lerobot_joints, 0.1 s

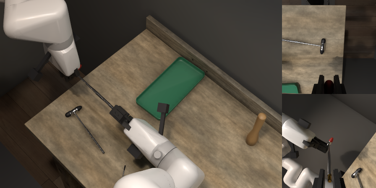R joints 10 0 -6 144 95 88 -85, 418 -55 1009, 0 100 2, 50 2 -86, 13. L joints 66 -22 -32 124 -12 75 -140, 397 144 1032, 0 0 -100, 0 100 0, 15. Camera 27 -536 2136, 36 37 -85, 71 -70 0
{"right_j1.pos": 10.4, "right_j2.pos": 0.2, "right_j3.pos": -5.6, "right_j4.pos": 144.5, "right_j5.pos": 94.8, "right_j6.pos": 88.2, "right_j7.pos": -85.1, "right_grip.pos": 15, "left_j1.pos": 66.1, "left_j2.pos": -21.6, "left_j3.pos": -31.6, "left_j4.pos": 124.2, "left_j5.pos": -11.6, "left_j6.pos": 74.9, "left_j7.pos": -140.5, "left_grip.pos": 16}

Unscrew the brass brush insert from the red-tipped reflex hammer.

{"right_j1.pos": 10.3, "right_j2.pos": -0.1, "right_j3.pos": -5.4, "right_j4.pos": 144.9, "right_j5.pos": 95.1, "right_j6.pos": 88.0, "right_j7.pos": -54.7, "right_grip.pos": 15, "left_j1.pos": 66.1, "left_j2.pos": -21.7, "left_j3.pos": -31.6, "left_j4.pos": 124.2, "left_j5.pos": -11.6, "left_j6.pos": 74.9, "left_j7.pos": -140.4, "left_grip.pos": 0}
